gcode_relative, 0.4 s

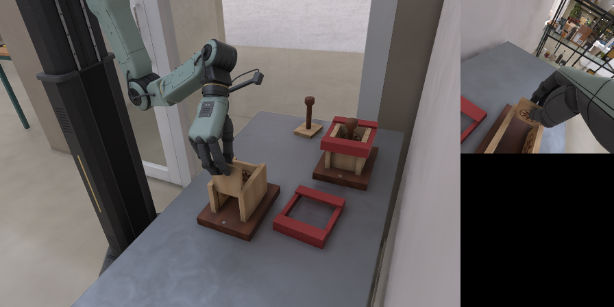R 541 -208 176, 19 -3 -98, -4 -100 2, 4, tips 19 44 149, 30 67 150, 8 67 150, -13 52 67. Base. Camera 878 -772 635, -41 73 -54, 89 44 -9

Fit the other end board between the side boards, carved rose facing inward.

G91 G1 X0.5 Y0.0 Z-40.7 A0.2 B-0.1 C0.0 S0.0
M100 (index) 0.0 -0.9 -0.3
